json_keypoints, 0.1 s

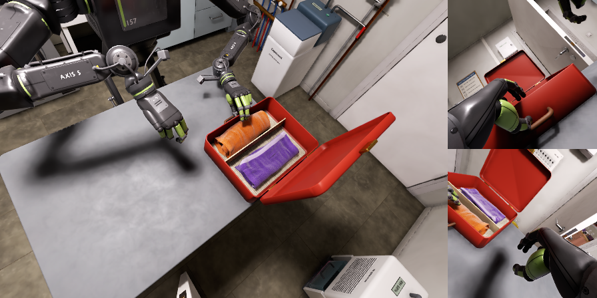R 467 -131 170, 17 5 -98, 96 21 17, 32, tips 14 23 125, 24 70 126, 6 71 125, -10 40 66, -22 39 59. L 489 137 69, 78 -18 -59, -58 14 -80, 44, tips 15 -21 124, 23 -80 125, 6 -79 125, -10 -41 66, -22 -39 59. Base. Camera 761 -294 737, -26 39 -88, 61 78 16
{"right": {"points": [447.3, -136.2, 288.1, 442.2, -136.2, 165.4, 492.7, -125.3, 174.5], "thumb": [14.5, 23.1, 124.8], "index": [23.8, 70.5, 125.6], "middle": [6.4, 70.7, 125.2], "ring": [-9.8, 40.0, 65.7], "little": [-21.7, 38.7, 59.1]}, "left": {"points": [395.5, 159.3, 140.8, 470.9, 141.6, 43.7, 507.9, 132.7, 95.2], "thumb": [15.0, -20.5, 124.2], "index": [23.4, -79.8, 125.1], "middle": [6.2, -79.3, 125.2], "ring": [-9.7, -40.7, 65.9], "little": [-21.6, -39.5, 59.4]}, "base": [0.0, 0.0, 0.000]}

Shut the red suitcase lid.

{"right": {"points": [448.1, -136.1, 288.0, 442.6, -136.1, 165.2, 493.4, -125.2, 174.3], "thumb": [14.5, 23.3, 124.8], "index": [23.7, 70.8, 125.6], "middle": [6.4, 70.6, 125.1], "ring": [-9.8, 39.9, 65.7], "little": [-21.1, 39.0, 58.4]}, "left": {"points": [396.2, 159.2, 121.7, 463.9, 143.1, 13.9, 516.3, 130.8, 86.9], "thumb": [18.0, 6.5, 122.2], "index": [23.5, -80.0, 125.3], "ring": [-9.7, -40.6, 65.9], "little": [-21.6, -39.6, 59.1]}}
